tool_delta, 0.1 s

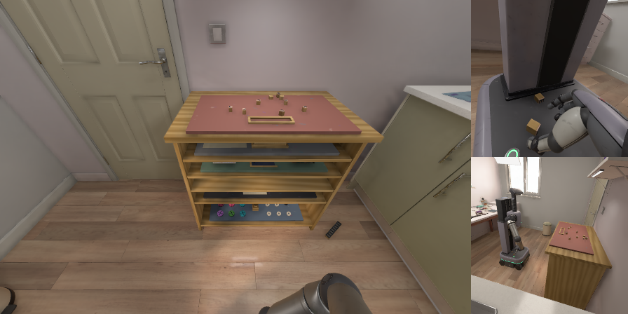R 93 913 -75, 32 83 -46, -82 0 -57, 39, tips 13 4 104, 13 74 106, 5 37 62, -8 33 55. Base. Head 0 40. Camera 1208, 0 64 77, 100 0 0

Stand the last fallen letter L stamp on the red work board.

R497500502500501501501t500500501i500500500m500500500r500500500 B500500500 E500500
